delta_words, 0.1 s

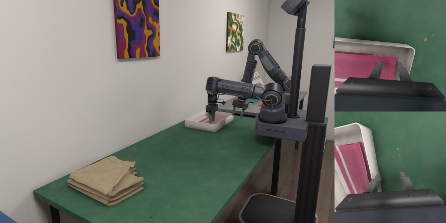R 530 529 1947, -20 97 14, 80 24 -55, 56. L 325 547 1882, -1 100 0, -56 -1 -83, 43. Base. Camera 1416, 0 24 97, 100 2 0

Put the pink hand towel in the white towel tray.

R right 0 tipaway 0 L left 3 down 1 near 4 tipaway 0 B500500500
